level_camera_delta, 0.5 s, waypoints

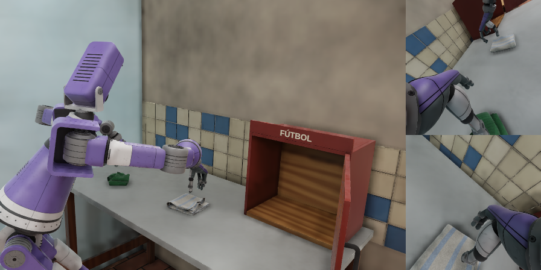R -13 623 1505, -8 99 -12, 54 14 83, 65, tips 15 7 125, 23 87 125, 7 86 125, -10 40 66. L -370 584 1696, 0 100 0, -99 0 -12, 96, tips 15 13 123, 24 -106 124, 6 -107 125, -10 -40 66. Base. Camera 695, 1 23 97, 100 -3 0

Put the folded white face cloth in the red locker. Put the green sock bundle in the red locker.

R500500500500500500499t500499500i500500500m500501500r500500500 L445546521500485498500t500500500i500500500r500500499 B500500500
